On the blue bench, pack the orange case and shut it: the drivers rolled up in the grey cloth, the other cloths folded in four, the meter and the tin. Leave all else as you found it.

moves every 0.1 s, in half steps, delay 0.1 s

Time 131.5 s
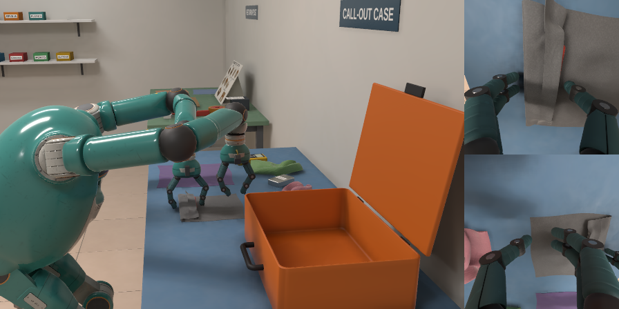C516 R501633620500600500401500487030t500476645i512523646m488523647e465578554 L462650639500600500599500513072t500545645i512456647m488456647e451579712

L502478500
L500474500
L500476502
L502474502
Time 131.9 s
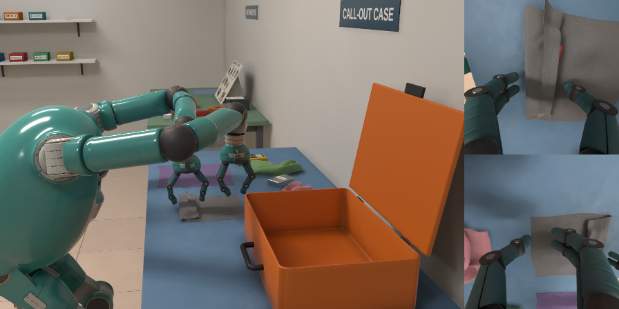C516 R501633620500600500401500487030t500476645i512523646m488523647e465578554 L462645639500600500599500513072t500545645i512456647m488456647e450577712

L502476500e496480496
L500486500
R500498500
hold
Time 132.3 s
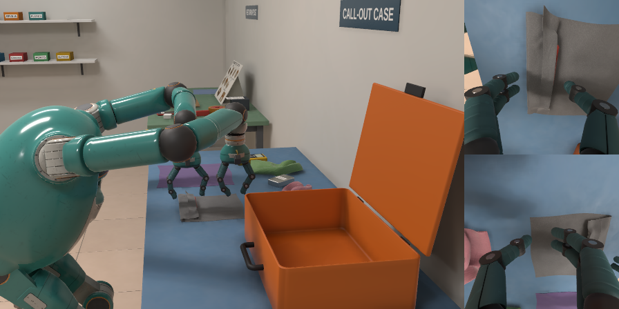C516 R501633620500600500401500487030t500476645i512523646m488523647e465578554 L463641639500600500599500513072t500545645i512456647m488456647e449574713

hold
R500502502 L513496511t500496500i500504500m500504500
R502506504 L529490522t500488500i500512500m500512500
R502506506 L533488526t500488500i500512500m500512500
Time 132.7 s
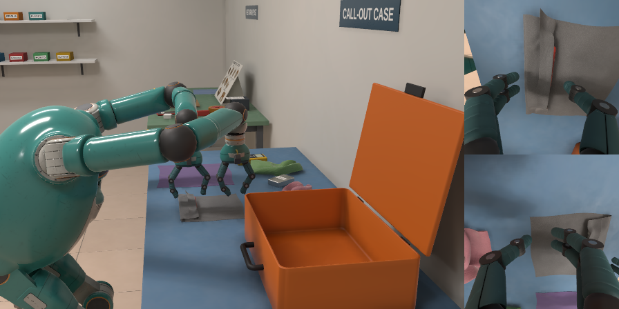C516 R501633620500600500401500487030t500476645i512523646m488523647e465578554 L465641641500600500599500513068t500543646i512458647m488458647e449574713

R502506506 L532490528t500488500i500512500m500512500
R502504504 L532490528t500488500i500512500m500512500
R502504504 L531490526t500497500i500502500m500502500
R502506504 L531488526t500494499i500505499m500505499
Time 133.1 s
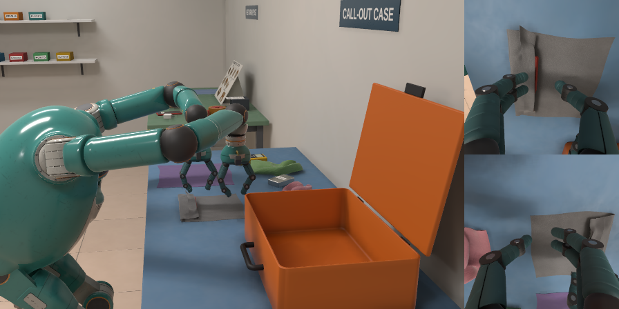C516 R502634621500600500401500487030t500476645i512523646m488523647e466579555 L472638647500600500599500513038t500528646i512473647m488472647e448574717

R502506506 L533488526t500499500i500501500m500501500
R502504506 L533490526t500495499i500504499m500504499
R502504504 L533492526t500498500i500502500m500503500
R502506504 L535498522t500498500m500502500
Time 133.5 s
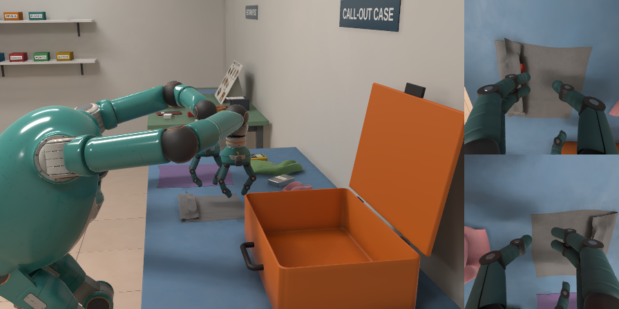C516 R502635623500600500401500487030t500476645i512523646m488523647e466579556 L479636653500600500599500513033t500525645i512475646m488475646e447574720

R502508506 L539504518t500495499i500504500m500504500
R502508506 L539508516t500499500i500500501m500500501
R502508506 L539508516t500496499i500503499m500503499
R502506506 L541508518t500502501i500500501m500499500
